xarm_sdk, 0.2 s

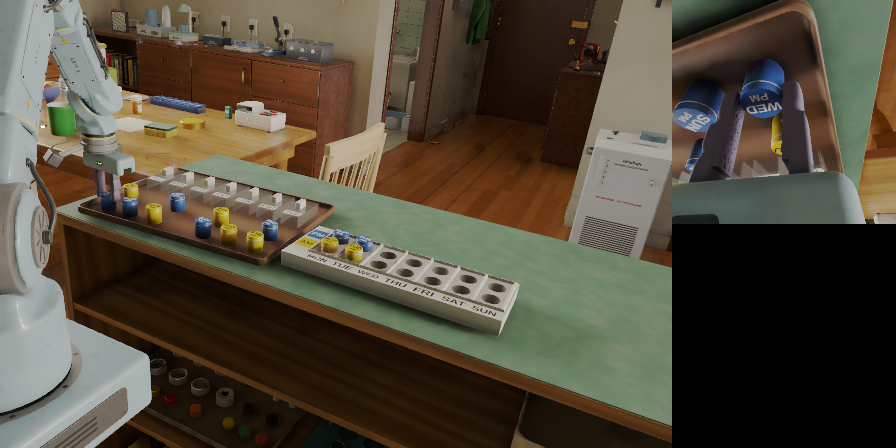R 515 341 40, 0 0 -100, 5 100 0, 31. Base. Camera -247 -546 469, 83 39 -39, 45 -89 8
arm.set_servo_cartesian([514.6, 340.6, 40.1, 179.9, 0.1, 176.9])
arm.set_gripper_position(362)
base.move(0.0, 0.0, 0.0)

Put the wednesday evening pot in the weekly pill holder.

arm.set_servo_cartesian([514.3, 339.4, 38.9, 179.9, 0.1, 176.9])
arm.set_gripper_position(307)
